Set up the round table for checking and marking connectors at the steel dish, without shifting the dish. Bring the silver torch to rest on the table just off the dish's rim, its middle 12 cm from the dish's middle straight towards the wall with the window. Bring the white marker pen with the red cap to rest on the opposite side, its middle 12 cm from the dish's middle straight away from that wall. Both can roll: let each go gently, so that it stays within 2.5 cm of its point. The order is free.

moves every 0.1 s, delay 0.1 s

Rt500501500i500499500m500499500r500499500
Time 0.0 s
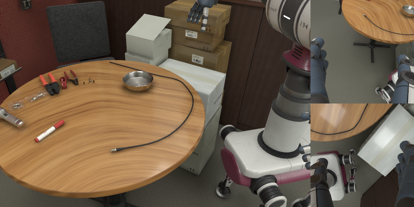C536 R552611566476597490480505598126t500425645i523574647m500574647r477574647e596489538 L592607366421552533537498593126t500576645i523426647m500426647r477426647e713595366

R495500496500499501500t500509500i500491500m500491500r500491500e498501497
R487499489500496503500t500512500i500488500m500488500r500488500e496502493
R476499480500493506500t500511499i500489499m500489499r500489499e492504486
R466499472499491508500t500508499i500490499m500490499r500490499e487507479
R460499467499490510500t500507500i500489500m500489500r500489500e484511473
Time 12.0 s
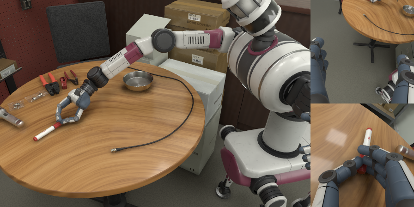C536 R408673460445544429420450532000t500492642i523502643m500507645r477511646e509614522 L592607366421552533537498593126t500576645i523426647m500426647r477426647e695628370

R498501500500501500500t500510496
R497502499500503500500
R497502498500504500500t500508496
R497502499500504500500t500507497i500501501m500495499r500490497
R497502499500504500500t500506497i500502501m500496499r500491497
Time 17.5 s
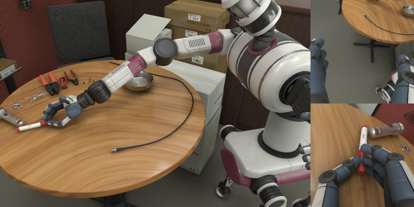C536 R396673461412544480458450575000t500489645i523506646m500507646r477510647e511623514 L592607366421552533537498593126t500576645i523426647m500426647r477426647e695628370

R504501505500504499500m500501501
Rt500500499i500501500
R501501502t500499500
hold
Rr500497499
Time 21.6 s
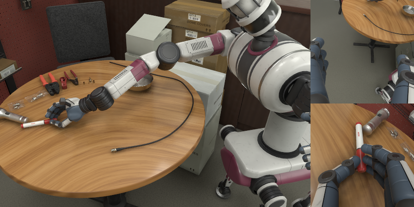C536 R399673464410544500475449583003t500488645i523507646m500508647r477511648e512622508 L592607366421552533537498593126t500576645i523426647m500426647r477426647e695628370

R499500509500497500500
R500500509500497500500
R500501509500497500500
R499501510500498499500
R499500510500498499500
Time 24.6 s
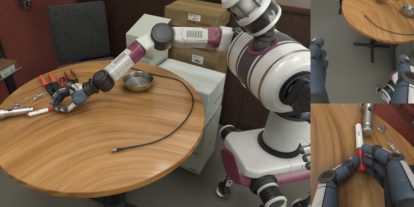C536 R396673486411544486463450578003t500487645i523507646m500508647r477511648e509614532 L592607366421552533537498593126t500576645i523426647m500426647r477426647e695628369

R497500511500498500500
R497501512500498500500
R497501510500498500500
R497501509500498500500
R497501509500498500500
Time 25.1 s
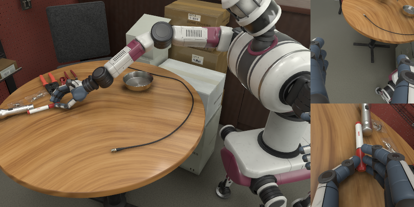C536 R394673492412544483460450577003t500487645i523507646m500508647r477511648e509614536 L592607366421552533537498593126t500576645i523426647m500426647r477426647e695628369

R497501508500498500500
R498501504
R499501502
hold
hold
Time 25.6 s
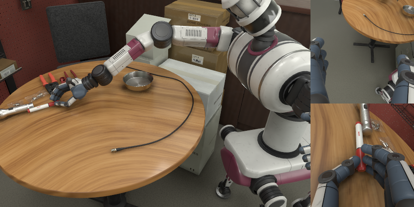C536 R393673495412544480458450575003t500487645i523507646m500508647r477511648e509615539 L592607366421552533537498593126t500576645i523426647m500426647r477426647e695628369

hold
hold
hold
hold
hold
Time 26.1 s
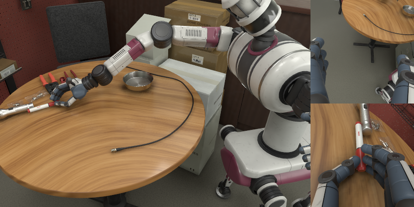C536 R393673495412544480458450576003t500487645i523507646m500508647r477511648e509615539 L592607366421552533537498593126t500576645i523426647m500426647r477426647e695628369

hold
hold
R503501494500499499500
R507501488500498500500
R509500483500497500500
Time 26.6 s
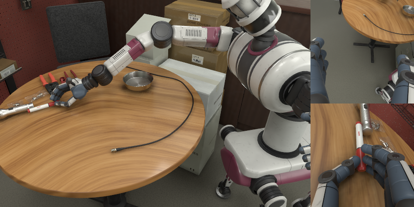C536 R394674494413544480457450575003t500487645i523507646m500508647r477511648e509614538 L592607366421552533537498593126t500576645i523426647m500426647r477426647e695628369

R509500484500497500500
R512500485500497500500
R516500487
R519500488
R520500489
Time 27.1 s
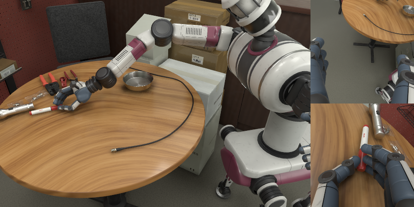C536 R400674486413544476454450573003t500488645i523507646m500508647r477510648e509612540 L592607366421552533537498593126t500576645i523426647m500426647r477426647e695628369

R521500492
R521500493
R522500496
R523501499500501500500
R523501501500502500500
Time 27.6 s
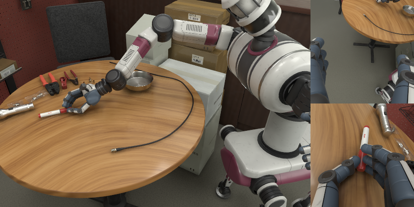C536 R411673482413544476454450573003t500487645i523507646m500508647r477510648e510609546 L592607366421552533537498593126t500576645i523426647m500426647r477426647e695628369

R522500501
R520501501500501499500
R516501501
R509501500500501500500
R503501500
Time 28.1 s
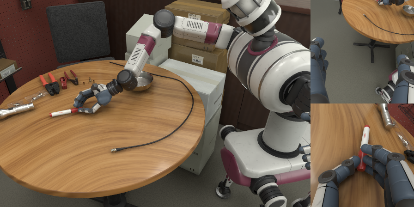C536 R422673483413544478456450574003t500487645i523507646m500508647r477510648e511606551 L592607366421552533537498593126t500576645i523426647m500426647r477426647e695628369

hold
R500500500
Rt500501500r500499500
Rt500501500
Rt500499500i500501500m500501500r500501500
Rt500498500i500503500m500503500r500502500
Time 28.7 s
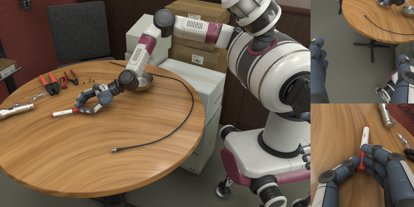C536 R423673483413544479456450575003t500487645i523507646m500508647r477511648e511606552 L592607366421552533537498593126t500576645i523426647m500426647r477426647e695628369

Rt500496500i500504500m500504500r500503500
Rt500495500i500505500m500505500r500504500
Rt500495500i500506500m500506500r500505499
Rt500498500
Rr500502499
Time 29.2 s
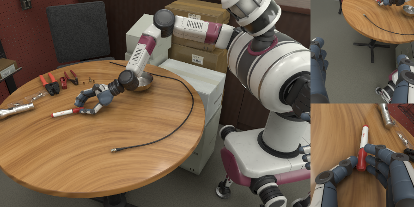C536 R423673483413544479456450575015t500482645i523513646m500515647r477515647e511606552 L592607366421552533537498593126t500576645i523426647m500426647r477426647e695628369

Ri500502501
R500498500t500497500i500505501m500504500r500503500
R500491500t500496500r500504500
R500485500500500499500r500503500
R500486501499502495500t500490500i500510500m500509500r500509500
R500490501498504490500
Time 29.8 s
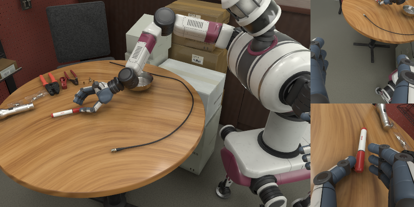C536 R423670483413544479456450575023t500479645i523519647m500519647r477520647e512604552 L592607366421552533537498593126t500576645i523426647m500426647r477426647e695628369

R501494501497506486500
R501495501496507483500r500503500
R501495501496508482500e502485488
R500494500496508482500e501490488
R500495501496508482500
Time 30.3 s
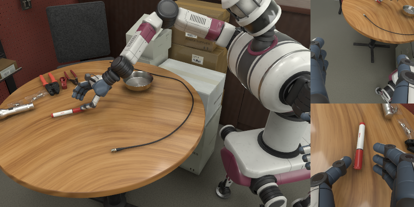C536 R424667483425564484454466582039t500471645i523528647m500527647r477528647e513594547 L592607366421552533537498593126t500576645i523426647m500426647r477426647e695628369

R501495501495508483500
R501497502495508482500
R500497501496508482500
R500496500496507483500
R501497501496507484500
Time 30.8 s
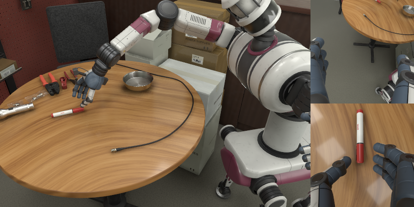C536 R424664484447584488459487590039t500470645i523528647m500527647r477528647e512595542 L592607366421552533537498593126t500576645i523426647m500426647r477426647e695628369

R500498502497505488500
R500499500498503492500
R500499500499502496500
hold
R500500500
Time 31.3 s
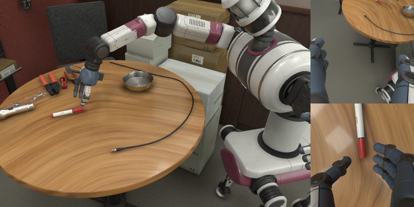C536 R425664485463592487465499594039t500470645i523528647m500527647r477528647e511600537 L592607366421552533537498593126t500576645i523426647m500426647r477426647e695628369

hold
Rm500501500r500501500
Rt500493502i500511502m500507501r500511502
Rt500478504i500531502m500522503r500532502
Rt500464502i500559491m500536502r500559491
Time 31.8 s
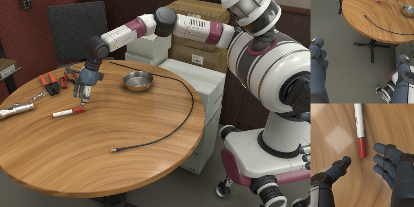C536 R425664485463592487465499594042t500469646i523531648m500529647r477530648e511600537 L592607366421552533537498593126t500576645i523426647m500426647r477426647e695628369

Rt500465499i500554486m500537498r500555486
Rt500472496i500536485m500525496r500536485
Ri500517490r500519487
Ri500511492r500510492
Ri500507494r500510492
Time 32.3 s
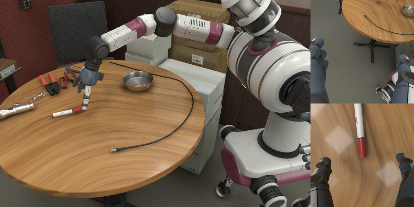C536 R425663485463592487465499594126t500427646i523597634m500573647r477595636e511599537 L592607366421552533537498593126t500576645i523426647m500426647r477426647e695628369

R500501500t500502499m500496500r500506494
R499506500t500511499m500488500
R497511499r500501499
R497514498t500509499m500490499
R497512499t500508499m500490499
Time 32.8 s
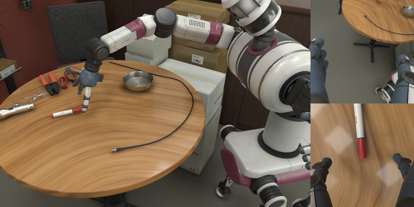C536 R424667484463592487465499594109t500435645i523599632m500562647r477603629e510602536 L592607366421552533537498593126t500576645i523426647m500426647r477426647e695628369

R498506500t500507500m500489500
Rt500507500m500488500
Rt500507500m500488500
Rt500508500m500488500
Rt500508500m500488500
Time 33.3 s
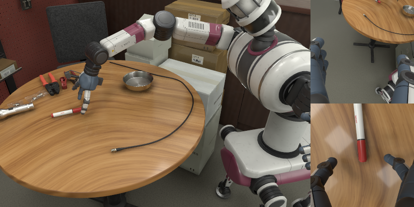C536 R423669484463592487465499594082t500445645i523599632m500544647r477603629e510603535 L592607366421552533537498593126t500576645i523426647m500426647r477426647e695628369

Rt500509500m500488500
Rt500509500m500488500
Rt500509500m500488500
Rt500509500m500495500
Rt500510500m500495500
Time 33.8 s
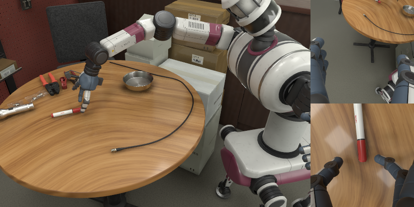C536 R423669484463592487465499594055t500455645i523599632m500528647r477603629e510603535 L592607366421552533537498593126t500576645i523426647m500426647r477426647e695628369

Rt500511500
Rt500512500
Rt500503499m500498499
Rt500509498i500502498m500486496r500497503
Rt500506499i500504497m500498500r500500501
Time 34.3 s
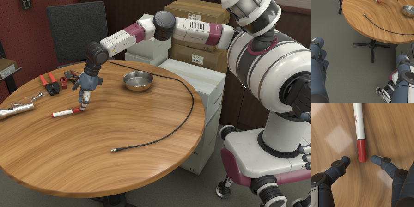C536 R423669484463592487465499594036t500469645i523599632m500523646r477603629e510603535 L592607366421552533537498593126t500576645i523426647m500426647r477426647e695628369

R498504500500499500500t500505500m500501501
R496510499500498500500t500504501r500501499
R496513499499498500500t500501501m500501501
R497511499t500504499i500499501m500493498r500500499
R499506500500499500500t500501500i500500499m500499500r500501499
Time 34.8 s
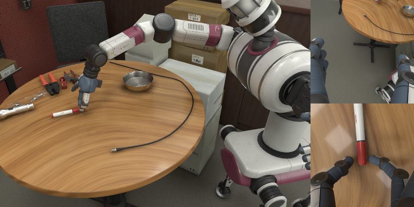C536 R422672484464592486463499593028t500475645i523602629m500521646r477601630e509606534 L592607366421552533537498593126t500576645i523426647m500426647r477426647e695628369

Rt500502500m500502500r500503497
R500500500i500501499m500504501r500503497
Rr500504497
hold
R500501499r500502498
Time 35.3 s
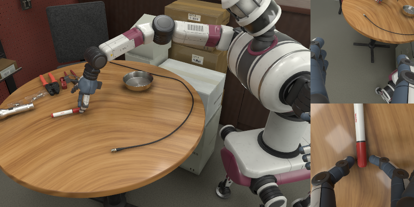C536 R422674484464592486463499593025t500477645i523603629m500520646r477600631e509607534 L592607366421552533537498593126t500576645i523426647m500426647r477426647e695628369

R500502500
R500503500
hold
R500502500
R500502500
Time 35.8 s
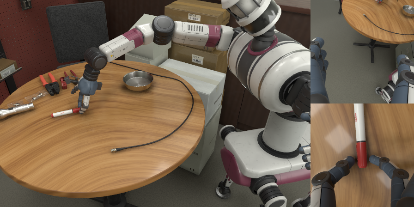C536 R422675484464592486463499593025t500477645i523603629m500521646r477602629e509608534 L592607366421552533537498593126t500576645i523426647m500426647r477426647e695628369

R500503500
R500504500
R500500500
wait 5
Rt500504500m500496500
hold
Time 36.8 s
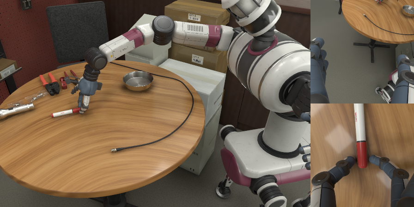C536 R422675484464592486463499593025t500478645i523603629m500520646r477602629e509608534 L592607366421552533537498593126t500576645i523426647m500426647r477426647e695628369

Rt500505500m500495500
Rt500505500m500495500
Rt500505500m500495500
Rt500502500m500500501
Ri500498502m500498499r500499501
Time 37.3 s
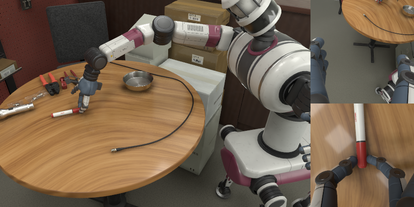C536 R422675484464592486463499593015t500483645i523603629m500515647r477602629e509608534 L592607366421552533537498593126t500576645i523426647m500426647r477426647e695628369

Ri500497503m500497498r500497503
Rt500502499i500496503m500495498r500496503
Ri500498502r500497502
Ri500499501m500496499
Ri500498501r500499501
Ri500499500
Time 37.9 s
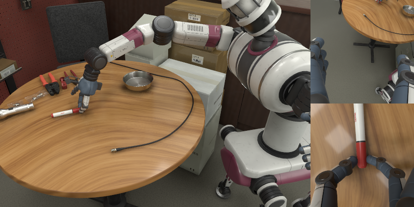C536 R422675484464592486463499593014t500483645i523599633m500515647r477598632e509608534 L592607366421552533537498593126t500576645i523426647m500426647r477426647e695628369

R500500500500500501500
R499497500499500503500i500500501r500499501
R498495500498500505500
R498493500497500505500
R498494500497500506500
